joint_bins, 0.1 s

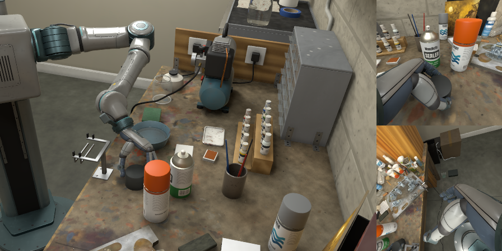R joints 152 55 59 120 83 80 -63, 494 -90 293, 30 72 -62, 49 -68 -55, 93, tips 15 -10 122, 21 103 119, 4 105 123, -13 105 119, -28 101 98. L joints 121 79 43 124 -126 -68 151, 559 301 37, 46 -34 -82, -57 -82 2, 59, tips 17 -9 123, 21 -82 123, 4 -85 123, -13 -81 120, -27 -78 107. Torso joints 670. Camera 1269 18 728, -70 44 -56, 48 87 8

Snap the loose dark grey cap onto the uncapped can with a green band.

128 128 128 128 128 128 128 255 128 128 128 128 128 128 128 128 128 128 128 128 128 128 128 131 130 129 129 133 126 124 121 128 128 128 128 128 128 128 128 128 128 128 128 128 128 128 128
